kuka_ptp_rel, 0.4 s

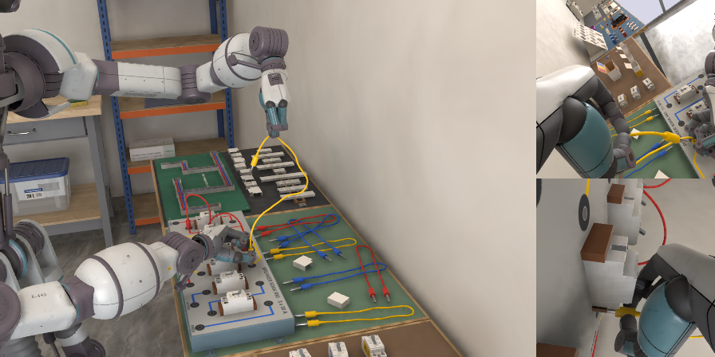R joints 49 37 -73 105 56 -9 -72, 625 108 86, 81 41 -42, -38 91 17, 0, tips 23 43 132, 27 70 135, 9 55 79. L joints 72 51 -48 102 91 -78 -18, 664 197 376, 1 -3 -100, -47 88 -3, 0, tips 24 -48 134, 28 -64 136, 9 -56 78. Torso joints 568. Base. Camera 1005 -1167 843, -24 89 -38, 97 24 -4

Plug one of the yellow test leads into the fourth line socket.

R: PTP_REL {A1 0.09, A2 -0.04, A3 -0.28, A4 -0.23, A5 0.10, A6 0.29, A7 -0.10}
L: GRIP(0.1)
